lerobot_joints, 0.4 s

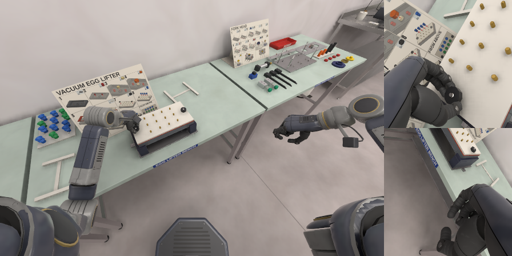R joints 85 75 -83 89 108 -79 -65, 421 -361 193, 1 0 -100, 42 91 1, 7, tips 17 30 107, 18 63 108, 7 43 74, -10 40 66, -21 39 59. L joints 51 32 -50 97 24 -79 3, 537 276 121, 1 1 -100, -100 5 -1, 19, tips 20 -29 124, 23 -65 126, 5 -59 124, -10 -41 58, -21 -40 53. Torso joints 671. Base. Head 0 52. Camera 108 0 675, 61 0 -79, 0 -100 0
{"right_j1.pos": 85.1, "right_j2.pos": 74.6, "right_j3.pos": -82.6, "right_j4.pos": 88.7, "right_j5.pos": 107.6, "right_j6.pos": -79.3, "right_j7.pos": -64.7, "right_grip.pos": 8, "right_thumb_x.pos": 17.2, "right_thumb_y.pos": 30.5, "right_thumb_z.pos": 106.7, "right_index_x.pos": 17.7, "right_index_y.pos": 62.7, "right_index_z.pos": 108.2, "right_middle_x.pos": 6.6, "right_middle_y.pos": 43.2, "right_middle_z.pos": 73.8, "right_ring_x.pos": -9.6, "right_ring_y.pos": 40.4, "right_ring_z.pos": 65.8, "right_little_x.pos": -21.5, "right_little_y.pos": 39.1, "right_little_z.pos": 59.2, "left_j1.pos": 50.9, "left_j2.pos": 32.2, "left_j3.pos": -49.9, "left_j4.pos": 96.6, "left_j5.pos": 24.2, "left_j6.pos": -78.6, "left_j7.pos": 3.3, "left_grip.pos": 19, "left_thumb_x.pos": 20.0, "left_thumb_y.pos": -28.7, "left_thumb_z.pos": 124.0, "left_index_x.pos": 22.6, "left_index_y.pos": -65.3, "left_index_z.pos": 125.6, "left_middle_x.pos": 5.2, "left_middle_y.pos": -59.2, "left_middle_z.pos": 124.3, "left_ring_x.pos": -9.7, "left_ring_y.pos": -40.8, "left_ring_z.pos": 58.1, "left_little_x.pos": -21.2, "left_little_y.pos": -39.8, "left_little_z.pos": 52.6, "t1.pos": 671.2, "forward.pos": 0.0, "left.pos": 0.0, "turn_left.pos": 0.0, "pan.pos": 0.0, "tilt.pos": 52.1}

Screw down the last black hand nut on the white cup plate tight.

{"right_j1.pos": 85.1, "right_j2.pos": 74.6, "right_j3.pos": -82.6, "right_j4.pos": 88.7, "right_j5.pos": 107.6, "right_j6.pos": -79.4, "right_j7.pos": -64.7, "right_grip.pos": 8, "right_thumb_x.pos": 17.3, "right_thumb_y.pos": 30.4, "right_thumb_z.pos": 106.7, "right_index_x.pos": 17.7, "right_index_y.pos": 62.9, "right_index_z.pos": 107.9, "right_middle_x.pos": 6.6, "right_middle_y.pos": 43.4, "right_middle_z.pos": 73.3, "right_ring_x.pos": -9.7, "right_ring_y.pos": 40.4, "right_ring_z.pos": 65.6, "right_little_x.pos": -21.4, "right_little_y.pos": 39.3, "right_little_z.pos": 59.4, "left_j1.pos": 53.0, "left_j2.pos": 36.2, "left_j3.pos": -49.6, "left_j4.pos": 91.5, "left_j5.pos": 40.0, "left_j6.pos": -78.3, "left_j7.pos": -16.9, "left_grip.pos": 4, "left_thumb_x.pos": 12.5, "left_thumb_y.pos": -48.5, "left_thumb_z.pos": 117.0, "left_index_x.pos": 22.0, "left_index_y.pos": -50.0, "left_index_z.pos": 121.6, "left_middle_x.pos": 6.3, "left_middle_y.pos": -54.1, "left_middle_z.pos": 122.0, "left_ring_x.pos": -10.6, "left_ring_y.pos": -42.4, "left_ring_z.pos": 55.8, "left_little_x.pos": -21.2, "left_little_y.pos": -40.8, "left_little_z.pos": 51.0, "t1.pos": 671.2, "forward.pos": 0.1, "left.pos": -0.2, "turn_left.pos": 0.0, "pan.pos": -0.1, "tilt.pos": 52.0}
